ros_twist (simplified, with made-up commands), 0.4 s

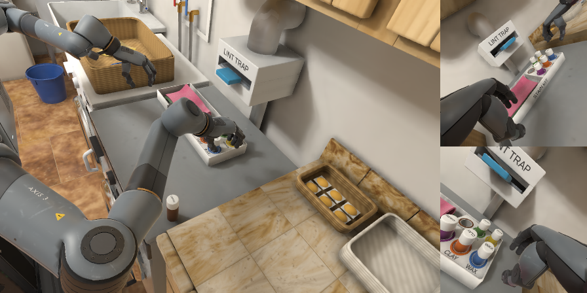R 628 -202 120, 25 -1 -97, 97 1 25, 44, tips 17 16 124, 26 77 125, 6 77 124, -15 77 121. L 505 171 144, 17 -7 -98, -92 35 -18, 45, tips 16 -16 124, 26 -77 125, 6 -77 124, -15 -77 121. Base. Camera 254 -660 668, 45 57 -69, 85 -52 13

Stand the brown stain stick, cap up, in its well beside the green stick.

right_twist: {linear: {x: -0.048, y: -0.217, z: 0.044}, angular: {x: 0.01, y: 0.08, z: 0.00}}
right_gripper: {position: 0.044}
right_thumb: {thumb_x: 0.000, thumb_y: 0.000, thumb_z: 0.000}
right_index: {index_x: 0.000, index_y: 0.000, index_z: 0.000}
right_middle: {middle_x: 0.000, middle_y: 0.000, middle_z: 0.000}
right_ring: {ring_x: 0.000, ring_y: 0.000, ring_z: 0.000}
left_twist: {linear: {x: -0.014, y: -0.244, z: -0.007}, angular: {x: -0.06, y: -0.10, z: -0.12}}
left_gripper: {position: 0.045}
left_thumb: {thumb_x: 0.000, thumb_y: 0.000, thumb_z: 0.000}
left_index: {index_x: 0.000, index_y: 0.000, index_z: 0.000}
left_middle: {middle_x: 0.000, middle_y: 0.000, middle_z: 0.000}
left_ring: {ring_x: 0.000, ring_y: 0.000, ring_z: 0.000}
cmd_vel: {linear: {x: 0.000, y: 0.000}, angular: {z: 0.000}}
